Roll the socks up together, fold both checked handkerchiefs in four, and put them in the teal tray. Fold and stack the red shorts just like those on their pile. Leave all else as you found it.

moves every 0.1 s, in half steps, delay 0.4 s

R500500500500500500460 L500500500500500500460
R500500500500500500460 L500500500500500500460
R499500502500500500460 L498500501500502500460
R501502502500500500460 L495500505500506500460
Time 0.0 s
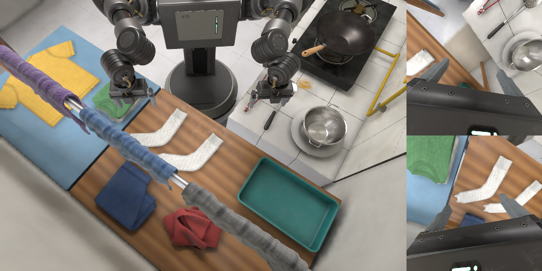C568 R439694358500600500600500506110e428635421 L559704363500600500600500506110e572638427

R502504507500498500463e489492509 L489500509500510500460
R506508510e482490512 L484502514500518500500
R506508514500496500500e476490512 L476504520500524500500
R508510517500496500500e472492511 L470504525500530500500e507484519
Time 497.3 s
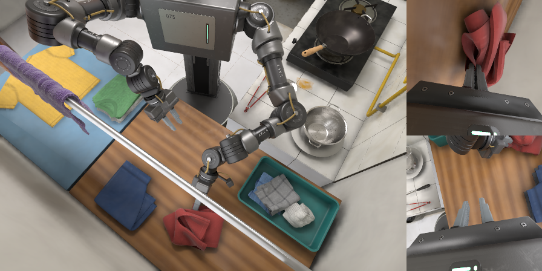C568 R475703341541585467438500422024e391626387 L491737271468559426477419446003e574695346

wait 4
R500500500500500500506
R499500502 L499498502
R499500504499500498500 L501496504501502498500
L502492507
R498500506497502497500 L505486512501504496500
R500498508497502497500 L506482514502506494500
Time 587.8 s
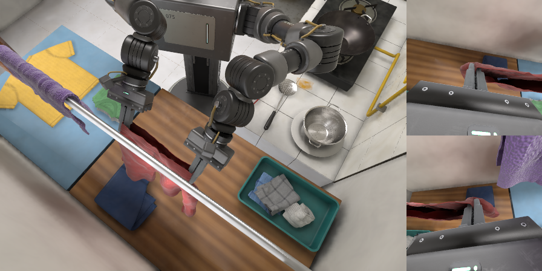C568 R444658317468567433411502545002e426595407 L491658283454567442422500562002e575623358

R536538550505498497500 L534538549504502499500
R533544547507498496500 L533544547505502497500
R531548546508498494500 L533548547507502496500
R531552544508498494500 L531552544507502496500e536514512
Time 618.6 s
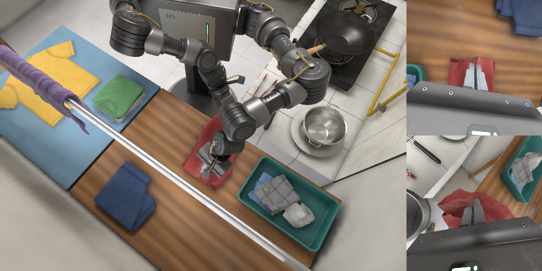C568 R531721359544581461528446420002e447631381 L499714300467593482429489570003e573642348

R513526499484470514500e504544487 L514544487500494500500
R511526499485470515500e503540488 L512546489499494502500
R506528500486470513500e505534491 L507544491499496502500
R504526501486472513500e502528492 L506540493501496502500
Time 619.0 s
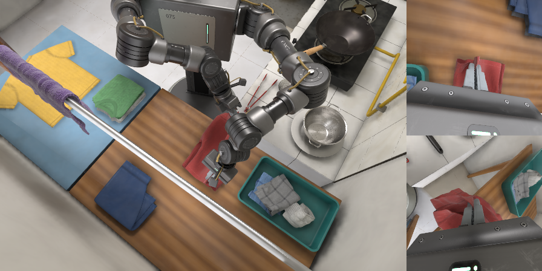C568 R534727357544581461551441437002e449641377 L504723296467593482427487567003e575648347

R503522503489478509500e500530492 L504532495500496500500
R503516503491484508500e500526494 L501524496
R503508503495490505500e499518496 L499514498
R501504504498494501500 L499508498
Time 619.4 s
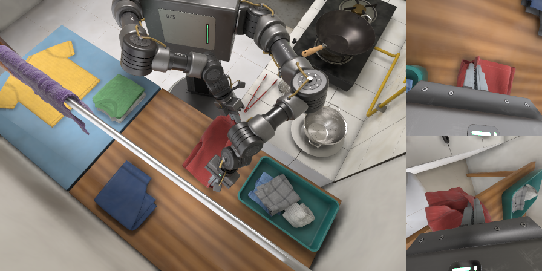C568 R536732356544581461567441455002e450648375 L506732294467593482425486565003e576653345

R501500504500496500500
hold
hold
L503500505
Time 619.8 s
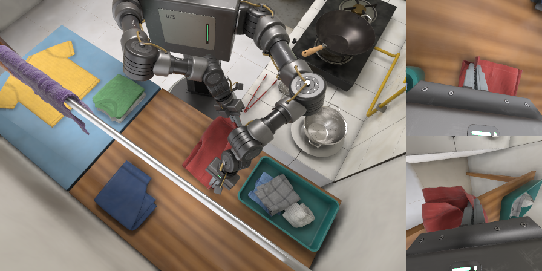C568 R536734356544580460572442463002e450652374 L507736294468593482424486564003e575655345

L507502510
L511502513
L511504513
hold
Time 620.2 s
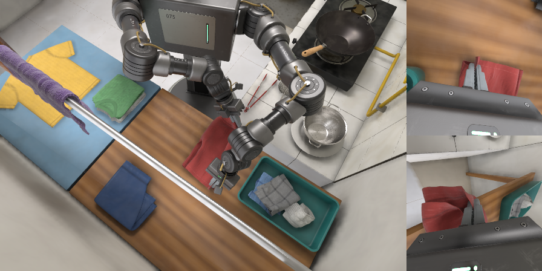C568 R536734356544580460573442464002e450652374 L507736294468593482424486564003e576656345

hold
L499500502502500501500
hold
hold
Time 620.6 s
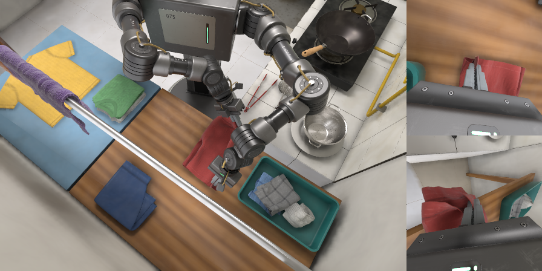C568 R536734356545581461573442463002e450652374 L509737296468593481424487564003e579656346

L500498500
L500498500500500500517
hold
L500500500
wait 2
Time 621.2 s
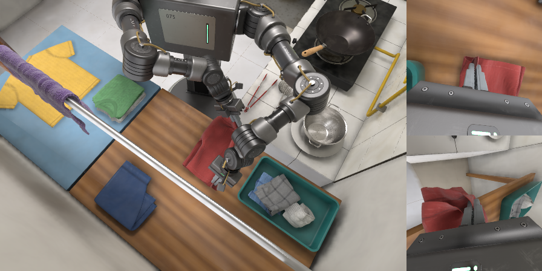C568 R536734356545581461573442463002e450652374 L509737296468593482424486564003e579656346

hold
hold
L502498501
L504496499
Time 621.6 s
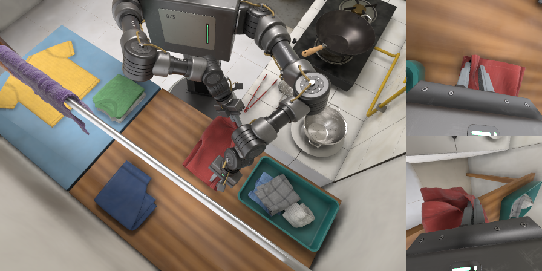C568 R536734356545581461573442463002e450652374 L509737296468593482424486564020e579656346

L507494498
L510492494
L515488492
L519480491
L521472491
L520460495
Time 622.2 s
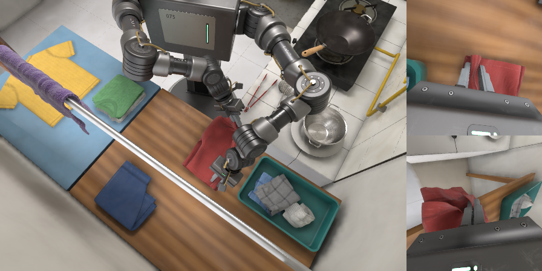C568 R536734356545581461573442463002e450652374 L510736296468593482424486564020e579656346

L521448500
L520442504
L517442505
L513454504
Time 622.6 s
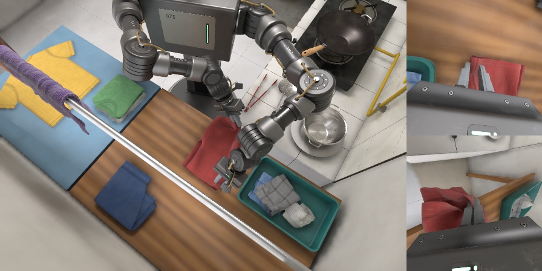C568 R536734356545581461573442463002e450652374 L514731294467593482424486564020e582653348

L508470502
L504486501
hold
hold
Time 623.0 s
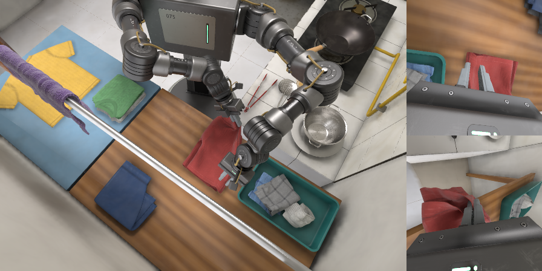C568 R536734356545581461573442463002e450652374 L518720295467593482424486564020e585647350

L500500500
hold
R500500500500500500512
hold
R499500502
hold
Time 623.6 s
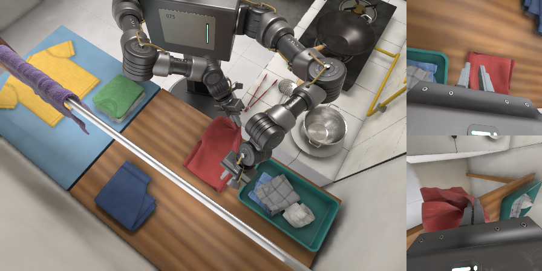C568 R536734356545581461573442463002e450652374 L518718295468593482424486564020e585646350

hold
hold
R501500502e502508499
R502496507e501510498
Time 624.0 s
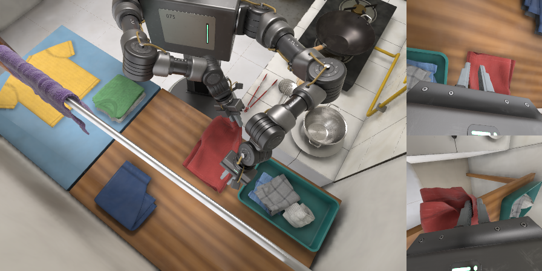C568 R536734356545581461573442463014e450652374 L519718295468593482424486564020e585646350

R502494513e501508498
R501488517e500500500
R500484521e502498501
R499480525e499494502
R499476527e501492502
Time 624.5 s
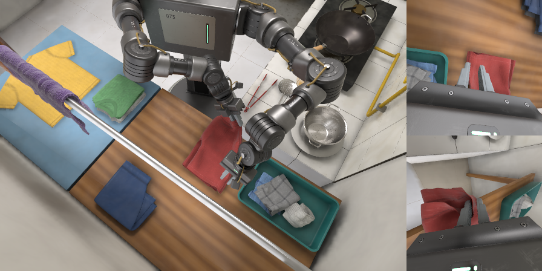C568 R536734358545581461573442463014e450653374 L518718295468593482424486564020e585646350

R494470529e499484504
R488464528e496474505
R479456529e488464505
R471448527502502501500
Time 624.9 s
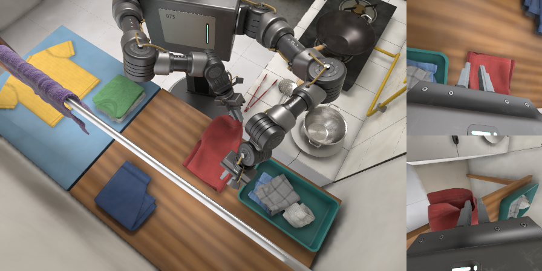C568 R536731361545581461573442463014e450653374 L518718295468593482424486564020e585646350

R459448526504508499500
R449452525508512500500
R437458524513520499500
R429462523517526499500
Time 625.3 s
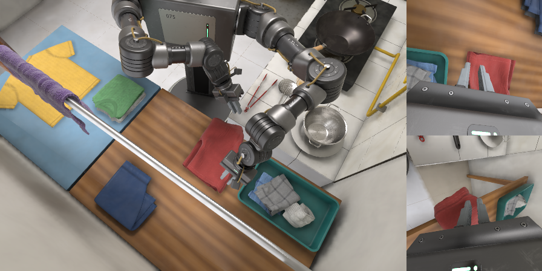C568 R533722368544581461573442463014e448646375 L518718295468593482424486564020e585646350

R423466522519530497500
R419468521519530497500e444448515
R419468521519532497500e442438523
R422470519519532499500e443442525
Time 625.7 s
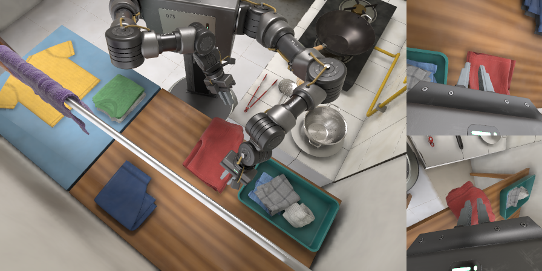C568 R521713373541583462567445450014e440637376 L519718295468593482424486564020e585646350

R426474520519534499500
R428480519518534497500
R433486516516534496500
R435490515516534496500
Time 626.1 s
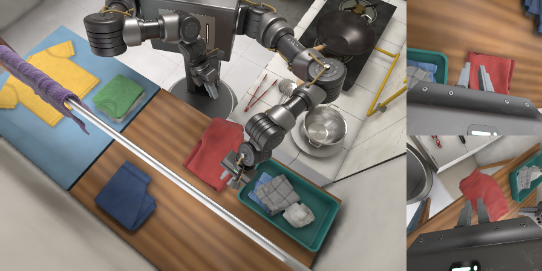C568 R506707377535587465553451431014e429627380 L518718295468593482424486564020e585646350

R437490516513534498500
R437490517513536498500
R437490517513536498500
R437492516514534496500
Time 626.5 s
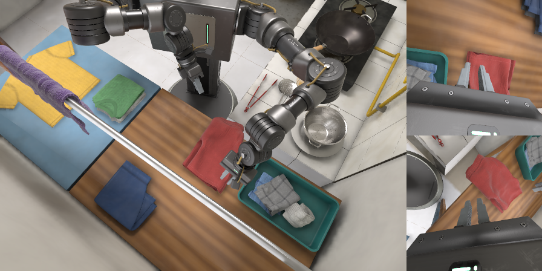C568 R493703380529590467534458416014e419622382 L518718295468593482424486564020e585646350

R437492516514534496500
R439492516514534496500
R448492514511530497500
R457492513509524498500
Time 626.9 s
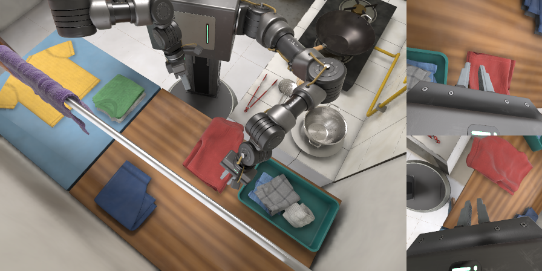C568 R480702383524592469512465407014e409619386 L519718295468593482424486564020e585646350

R471496508506516500500
R484498504e487492511
R494500500502504501500e496492505
hold
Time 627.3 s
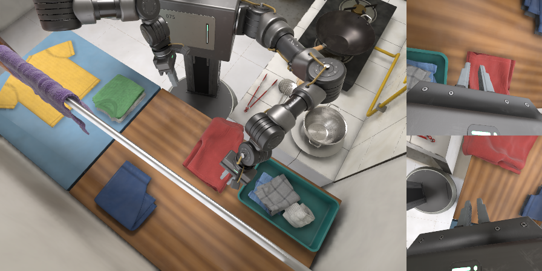C568 R470700386520594471491473404014e400617389 L518718295468593482424486564020e585646350

R500498500500500500500
hold
R500500500
L502498501500500500540
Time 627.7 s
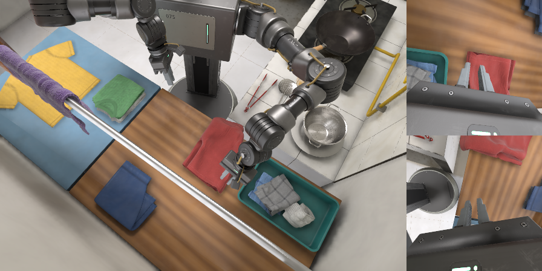C568 R468700387519594472487474404014e398616390 L518718295468593482424486564020e585646350

L503498503500498500540
L508494509499498502540
L512488518500496506540
L523482529503494511540
L533474538504490516533
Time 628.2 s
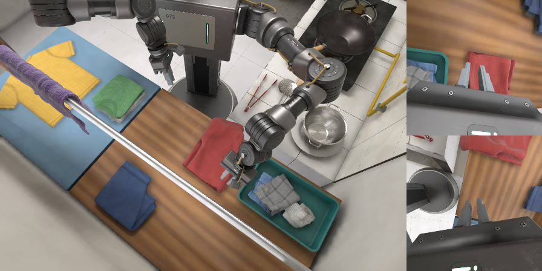C568 R468700387519594472488474404014e398616390 L519718295468593482424486563028e585646351

L542470549505490520500
L545468554504488524500
L548472559505486526500e599518568
L547478561507486527500e598524573
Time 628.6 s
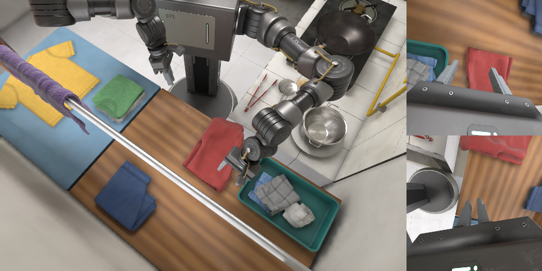C568 R468700386519594472488474404014e398616390 L523715300462591482423480560085e594647355

L545486563506486529500
L544492564508484531500
L546498565507482533500
L547498563507482533500
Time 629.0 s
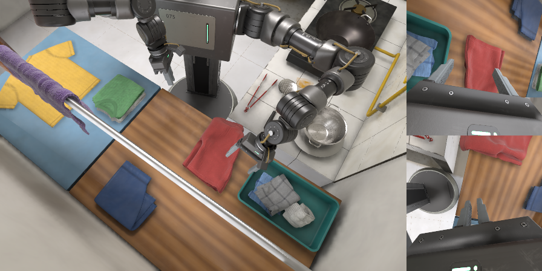C568 R468700387519594472488474404014e398616390 L531710309451585480422468553090e609649363

L545500563508482531500
L543500562508484531500
L540502563507484533500
L538506563507482533500
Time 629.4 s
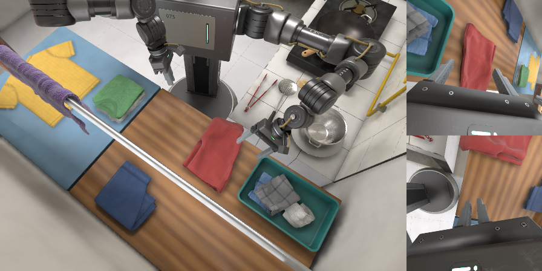C568 R468700386519594472488474404014e398616390 L540709322437574477425449543090e626658379

L533514561507482533500
L525524557507482533500
L520532555507484533500e517536602
L513536556505484533500
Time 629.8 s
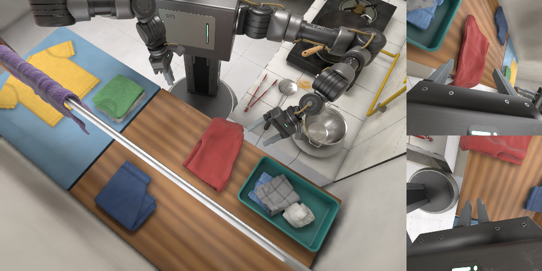C568 R468700387519594472488474404014e398616390 L549709336424558472435430530090e641670406

L512538553505482533500
L511542555508482531500
L510542553508482531500
L508544552506482531500e495524567
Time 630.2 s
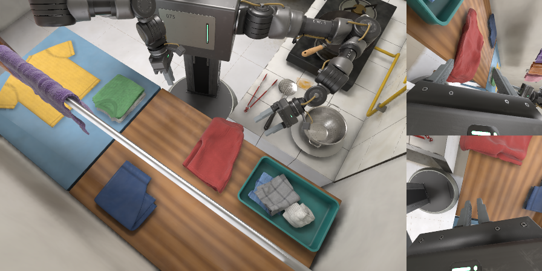C568 R468700387519594472488474404014e398616391 L553714346416542465449416519090e645677425

L504546551506482531500
L498550549506484531500
L499544539506488524500e501498498
L499532525502492513500e509456440
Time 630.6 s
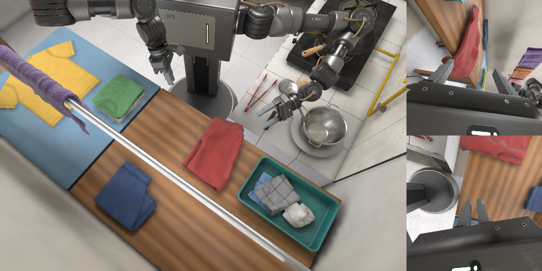C568 R468700387519594472488474404014e398616391 L555723357414526455467406510090e645681440

L494522515502496507500e508440398
L487520509502498507500e500466398
L490518507502496509500e498492427
L493516509500496506500e496504447
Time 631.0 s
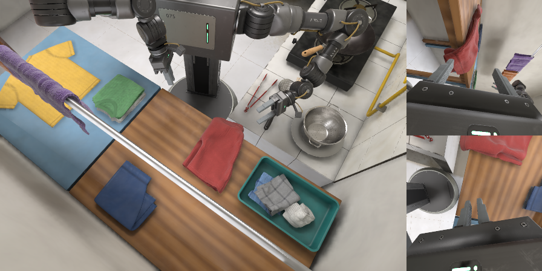C568 R468700387519594472488474404014e398616390 L556731365415514448482402504090e645680441

L495514511500496506500e495506453
L493514510500496506500
L488524513502496509500
L483542522502492513500
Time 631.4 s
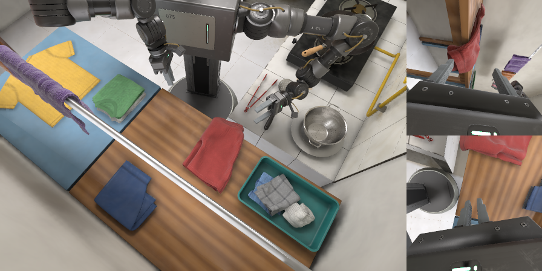C568 R468700386519594472488474404014e398616390 L554734366416511447486401503090e645676427

L480548526504492516500e465578405
L483542524504492516500e468580437
L487526515501494511500e479558471
L493514509e488534490
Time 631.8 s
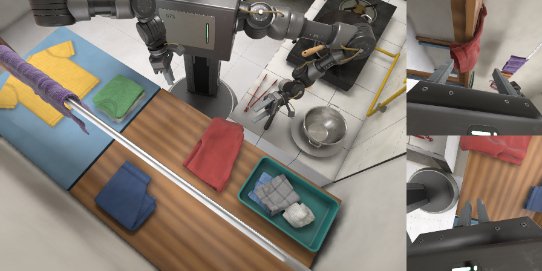C568 R468700387519594472488474404014e398616390 L552738369417507445491400502090e644678416

L497506503499498502500e496514499
hold
hold
hold
